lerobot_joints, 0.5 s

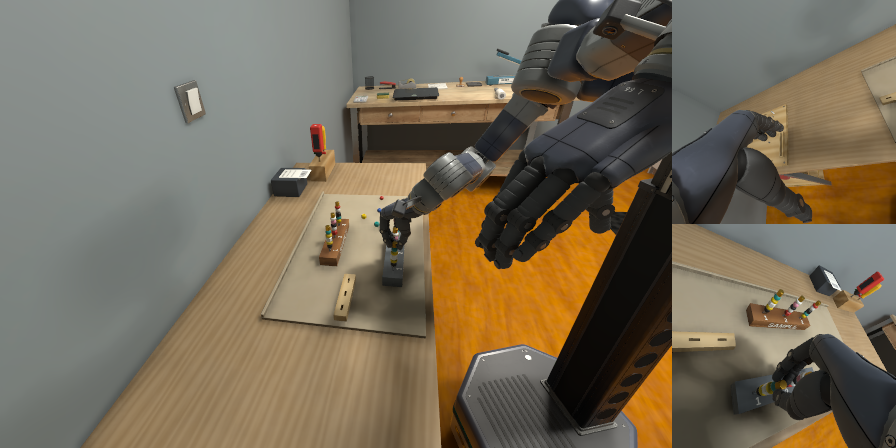R joints 20 32 -63 94 -8 -115 95, 467 -152 921, 0 0 -100, 50 -87 -1, 8, tips 13 35 124, 24 56 125, 6 60 126, -9 42 56, -22 41 51. L joints -49 96 61 117 -74 -98 -63, 443 230 1207, 0 0 -100, -100 0 0, 96, tips 15 12 123, 21 -106 124, 4 -106 125, -13 -107 122, -28 -104 102. Torso joints 662. Base. Camera 669 457 1402, -9 -83 -55, -98 15 -8
{"right_j1.pos": 20.2, "right_j2.pos": 32.5, "right_j3.pos": -63.4, "right_j4.pos": 93.7, "right_j5.pos": -8.5, "right_j6.pos": -115.0, "right_j7.pos": 94.8, "right_grip.pos": 9, "right_thumb_x.pos": 13.1, "right_thumb_y.pos": 35.1, "right_thumb_z.pos": 123.8, "right_index_x.pos": 23.8, "right_index_y.pos": 56.3, "right_index_z.pos": 125.0, "right_middle_x.pos": 6.3, "right_middle_y.pos": 60.5, "right_middle_z.pos": 125.7, "right_ring_x.pos": -9.2, "right_ring_y.pos": 41.8, "right_ring_z.pos": 56.2, "right_little_x.pos": -21.7, "right_little_y.pos": 41.5, "right_little_z.pos": 51.1, "left_j1.pos": -49.1, "left_j2.pos": 96.2, "left_j3.pos": 60.8, "left_j4.pos": 116.6, "left_j5.pos": -74.3, "left_j6.pos": -98.4, "left_j7.pos": -63.3, "left_grip.pos": 100, "left_thumb_x.pos": 15.1, "left_thumb_y.pos": 12.0, "left_thumb_z.pos": 123.1, "left_index_x.pos": 21.1, "left_index_y.pos": -105.7, "left_index_z.pos": 124.2, "left_middle_x.pos": 4.0, "left_middle_y.pos": -106.2, "left_middle_z.pos": 125.3, "left_ring_x.pos": -12.5, "left_ring_y.pos": -106.9, "left_ring_z.pos": 121.5, "left_little_x.pos": -28.1, "left_little_y.pos": -104.4, "left_little_z.pos": 102.2, "t1.pos": 662.2, "forward.pos": 0.0, "left.pos": 0.0, "turn_left.pos": 0.0}

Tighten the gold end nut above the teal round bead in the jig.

{"right_j1.pos": 20.2, "right_j2.pos": 32.5, "right_j3.pos": -63.4, "right_j4.pos": 93.7, "right_j5.pos": -8.5, "right_j6.pos": -115.0, "right_j7.pos": 94.9, "right_grip.pos": 20, "right_thumb_x.pos": 14.0, "right_thumb_y.pos": 29.5, "right_thumb_z.pos": 123.8, "right_index_x.pos": 23.8, "right_index_y.pos": 64.3, "right_index_z.pos": 125.0, "right_middle_x.pos": 6.3, "right_middle_y.pos": 64.4, "right_middle_z.pos": 124.7, "right_ring_x.pos": -10.1, "right_ring_y.pos": 40.7, "right_ring_z.pos": 63.5, "right_little_x.pos": -21.0, "right_little_y.pos": 39.0, "right_little_z.pos": 56.7, "left_j1.pos": -49.1, "left_j2.pos": 96.2, "left_j3.pos": 60.8, "left_j4.pos": 116.5, "left_j5.pos": -74.3, "left_j6.pos": -98.4, "left_j7.pos": -63.3, "left_grip.pos": 100, "left_thumb_x.pos": 15.1, "left_thumb_y.pos": 12.0, "left_thumb_z.pos": 123.1, "left_index_x.pos": 21.1, "left_index_y.pos": -105.7, "left_index_z.pos": 124.2, "left_middle_x.pos": 4.0, "left_middle_y.pos": -106.2, "left_middle_z.pos": 125.3, "left_ring_x.pos": -12.5, "left_ring_y.pos": -106.9, "left_ring_z.pos": 121.5, "left_little_x.pos": -28.1, "left_little_y.pos": -104.4, "left_little_z.pos": 102.2, "t1.pos": 662.2, "forward.pos": 0.0, "left.pos": 0.0, "turn_left.pos": 0.0}
